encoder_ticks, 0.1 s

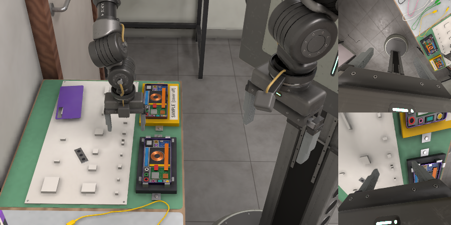R joints 72 64 -111 118 -59 -24 87, 339 -404 57, 0 0 -100, -79 61 0, 91. L joints 129 21 -93 130 -74 35 -157, 368 120 446, 0 0 -100, 0 -100 0, 110. Torso joints 866. Base. Camera 840 398 957, -48 -57 -67, -77 63 1
2868,2777,780,3396,1373,1776,3037,91,3512,2287,990,3522,1208,2441,257,110,866,0,0,2048

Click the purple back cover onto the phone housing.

2874,2848,798,3293,1400,1856,2865,91,3512,2286,990,3521,1208,2441,257,110,866,0,0,2048
